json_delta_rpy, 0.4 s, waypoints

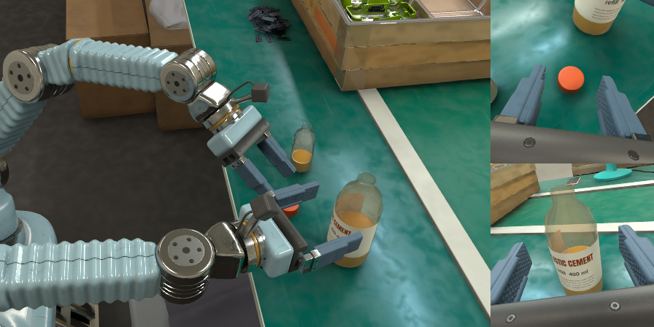R 688 -268 868, 95 29 -9, 29 -96 0, 94. L 650 -129 804, 57 -55 -61, -69 -72 1, 56. Camera 450 -718 1435, 17 70 -69, 98 -20 4

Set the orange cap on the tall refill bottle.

{"right": {"position": {"x": 70.4, "y": 22.1, "z": -13.2}}, "left": {"position": {"x": 20.3, "y": -19.4, "z": -34.4}}}
